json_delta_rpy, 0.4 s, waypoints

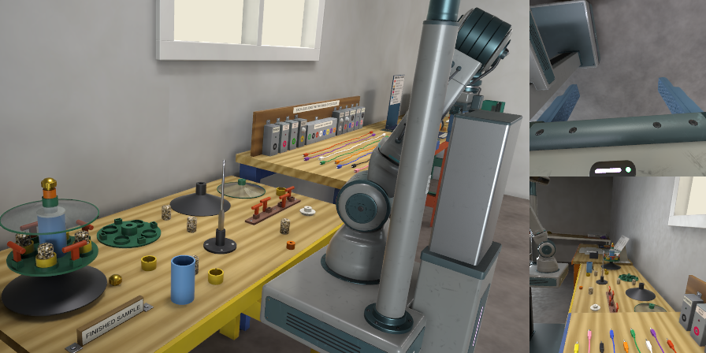R -4 -416 355, 0 0 -100, 0 -100 0, 110. Base. Camera -296 884 570, 56 -78 -29, -80 -60 7

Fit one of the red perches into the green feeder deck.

{"arm": {"position": {"x": 50.7, "y": 18.4, "z": -14.6}, "rotation": {"roll": 0.0, "pitch": 0.0, "yaw": -5.5}, "grip": 0.64}, "base": {"forward": 0.1, "left": 0.0, "turn_left": 0.0}}
